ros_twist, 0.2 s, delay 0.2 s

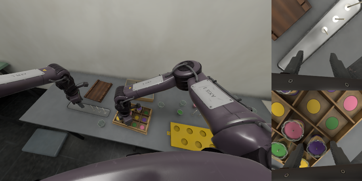R 397 14 903, 0 0 -100, -95 -32 0, 58. L 545 312 969, 0 -1 -100, -95 -31 0, 58. Base. Head -9 52. Camera 132 -9 1566, 61 -10 -79, -15 -99 0

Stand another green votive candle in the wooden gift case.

right_twist: {linear: {x: 0.001, y: -0.023, z: 0.098}, angular: {x: 0.00, y: 0.00, z: 0.00}}
right_gripper: {position: 0.058}
left_twist: {linear: {x: 0.000, y: 0.000, z: 0.000}, angular: {x: 0.00, y: 0.00, z: 0.00}}
left_gripper: {position: 0.058}
cmd_vel: {linear: {x: 0.000, y: 0.000}, angular: {z: 0.00}}
head: {pan: 0.00, tilt: 0.00}
